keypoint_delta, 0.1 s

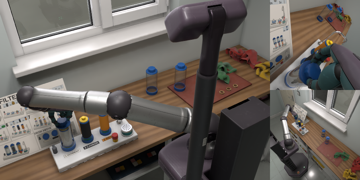R -354 863 928, 0 100 0, 71 0 71, 37, tips 13 19 124, 24 71 126, 6 72 126, -10 43 56, -22 42 51. Base. Camera 1868, -2 61 79, 100 4 0

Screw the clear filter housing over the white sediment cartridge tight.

R498498500504500483498499515t502492500i500508500m501509499r500499502l501499501 B500500500
